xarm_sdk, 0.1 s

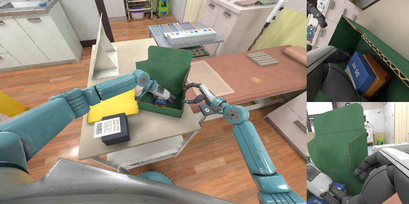R 530 -67 121, 12 81 -57, 96 6 28, 51, tips 15 13 124, 21 79 125, 4 80 125. L 551 43 16, 30 -3 -95, 5 100 -1, 87, tips 14 4 125, 20 -99 125, 4 -97 125. Base. Head 12 54. Camera 145 15 553, 58 12 -81, 21 -98 0
right.set_servo_cartesian([530.1, -67.1, 120.8, 153.7, -50.4, 114.4])
right.set_gripper_position(453)
right.move_thumb(14.7, 13.3, 124.3)
right.move_index(20.8, 78.7, 125.4)
right.move_middle(4.3, 80.3, 125.4)
left.set_servo_cartesian([551.4, 42.7, 16.5, -179.1, 17.4, 177.5])
left.set_gripper_position(769)
left.move_thumb(13.6, 3.7, 124.6)
left.move_index(20.3, -99.0, 124.7)
left.move_middle(4.0, -97.3, 125.3)
base.move(0.0, 0.0, 0.0)
head.move(11.9, 54.1)

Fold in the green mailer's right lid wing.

right.set_servo_cartesian([537.4, -97.2, 120.8, 153.7, -50.4, 114.4])
right.set_gripper_position(462)
right.move_thumb(14.8, 14.0, 124.1)
right.move_index(20.8, 81.7, 125.4)
right.move_middle(3.8, 80.3, 125.5)
left.set_servo_cartesian([551.4, 45.1, 7.0, -180.1, 16.9, 177.2])
left.set_gripper_position(750)
left.move_thumb(14.7, 2.1, 125.0)
left.move_index(21.3, -96.9, 125.3)
left.move_middle(4.0, -98.3, 125.3)
base.move(0.0, -0.1, 0.0)
